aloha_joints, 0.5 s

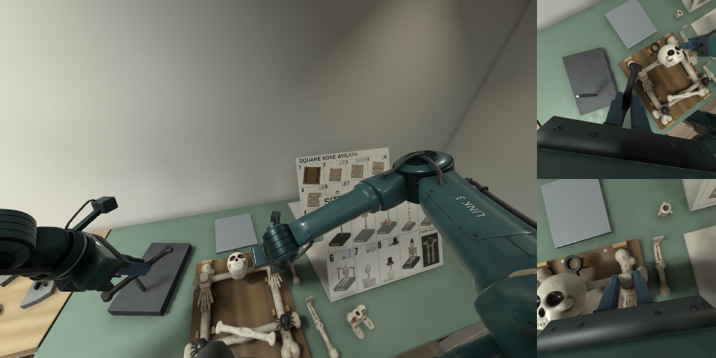R joints 90 32 -117 120 -131 70 102, 421 -105 76, 41 -1 -91, -1 -100 0, 24. L joints 81 71 -81 134 -100 67 20, 390 188 210, 32 -33 -89, -71 -71 1, 15. Torso joints 493. Base. Camera 116 -22 571, 81 -21 -55, -25 -97 0
[1.421, 1.231, -1.418, 2.340, -1.750, 1.163, 0.347, 0.14, 1.563, 0.559, -2.039, 2.099, -2.283, 1.225, 1.777, 0.22, 0.493, 0.000, 0.000, 0.000]

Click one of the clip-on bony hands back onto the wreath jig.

[1.420, 1.230, -1.418, 2.338, -1.749, 1.163, 0.346, 0.00, 1.542, 0.554, -2.046, 2.083, -2.305, 1.215, 1.781, 0.00, 0.493, 0.000, 0.000, 0.000]
